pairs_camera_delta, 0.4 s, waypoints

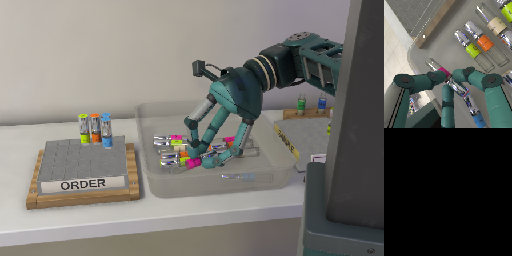R 14 45 774, -52 84 17, 75 36 55, 14, tips 0 -12 150, 14 8 151, -15 9 151. Base. Camera 427, 1 -90 -43

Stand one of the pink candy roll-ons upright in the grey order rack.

position x=+0 y=-10 z=-5 rotation rx=-0.1 ry=-0.1 rz=+0.0 grip=-14 thumb thumb_x=+0 thumb_y=+4 thumb_z=-1 index index_x=-9 index_y=-5 index_z=-5 middle middle_x=+10 middle_y=-5 middle_z=-5 | base forward=+0 left=+0 turn_left=+0.0
